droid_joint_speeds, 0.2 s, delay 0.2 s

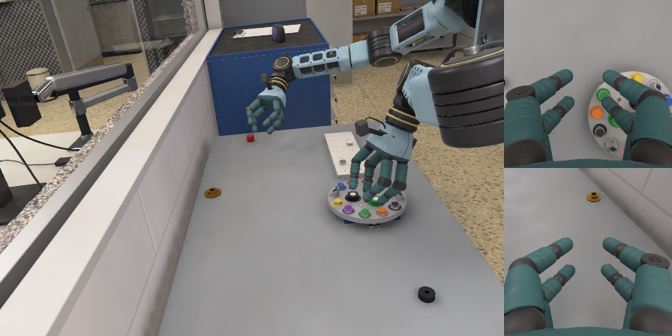R joints 39 47 -29 51 114 -73 2, 589 -345 90, 40 76 -51, 89 -46 0, 32, tips 19 -24 131, 19 24 131, -19 24 131, -19 -24 131. L joints 87 30 -107 132 -128 93 35, 376 88 105, 44 15 -89, 34 -94 1, 32, tips 18 24 131, 19 -25 131, -19 -25 131, -19 25 131. Torso joints 657. Base. Camera 540 767 531, 7 -88 -46, -99 -2 -11

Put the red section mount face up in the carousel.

[0.00, 0.03, 0.01, -0.10, -0.18, 0.45, 0.35, 0.71, 0.000, 0.000, 0.000, 0.000, 0.000, 0.000, 0.000, 0.000, 0.000, 0.000, 0.000, 0.000, 0.00, 0.04, -0.01, 0.02, -0.01, -0.02, -0.02, 0.71, 0.000, 0.000, 0.000, 0.000, 0.000, 0.000, 0.000, 0.000, 0.000, 0.000, 0.000, 0.000, 0.000, 0.000, 0.000, 0.00]
